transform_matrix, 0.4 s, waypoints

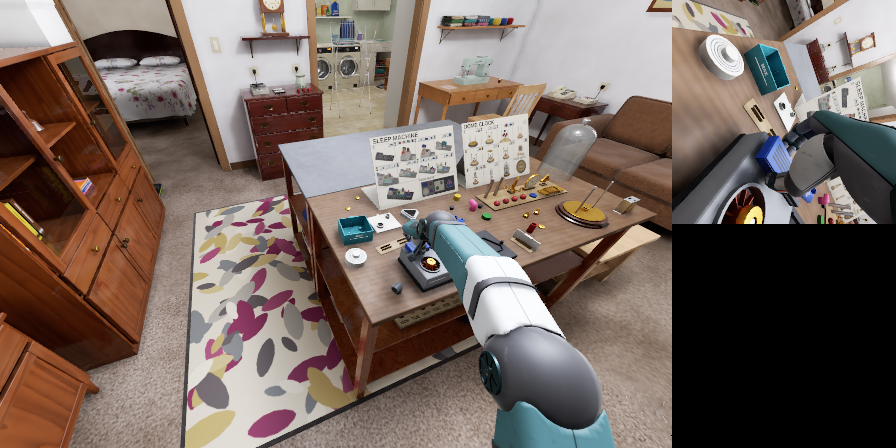R 473 649 86, 40 -2 -92, 8 100 1, 36, tips 15 22 124, 20 73 125, 4 73 125. Base. Head 63 40. Camera -21 250 666, 35 68 -64, 89 -45 0
matrix: -0.915 0.076 0.397 0.473 0.073 0.997 -0.022 0.649 -0.398 0.009 -0.917 0.086; gripper: 0.036; thumb: 0.015 0.022 0.124; index: 0.020 0.073 0.125; middle: 0.004 0.073 0.125
base: 0.000 0.000 0.000
head: 1.100 0.700

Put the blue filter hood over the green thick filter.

matrix: -0.914 0.076 0.398 0.473 0.073 0.997 -0.024 0.649 -0.398 0.007 -0.917 0.084; gripper: 0.021; thumb: 0.018 0.056 0.112; index: 0.020 0.049 0.118; middle: 0.004 0.059 0.121
head: 1.099 0.699
